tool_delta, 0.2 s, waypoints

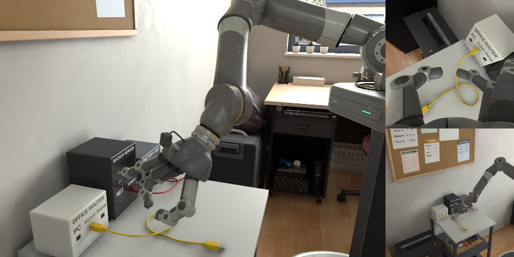R -81 367 585, -58 75 -33, -59 -10 80, 28, tips 0 -27 158, 30 123 159, 0 24 160, -30 122 160. Base. Camera 468, 0 30 95, 100 -1 0

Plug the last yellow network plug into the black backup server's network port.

R495492490520504479500t500500500i500502498m500500500r500504496 B500500500
